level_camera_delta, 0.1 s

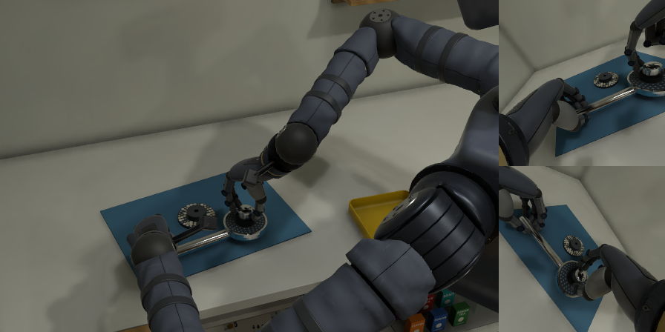R -4 863 1050, 0 100 1, -76 0 65, 36, tips 15 21 124, 23 73 126, 6 73 125, -10 40 63, -22 40 57. L -146 900 972, 19 91 38, 46 26 -85, 12, tips 15 -31 124, 22 -58 125, 5 -60 124, -13 -59 122, -28 -56 109. Base. Camera 926, 0 58 81, 100 0 0

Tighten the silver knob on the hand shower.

R500500500499446500501t500500500i500500500m500500500r500500502l500500502 L500502500500500500488t501472489i499512495m500511495r501506498l500500500 B500500500
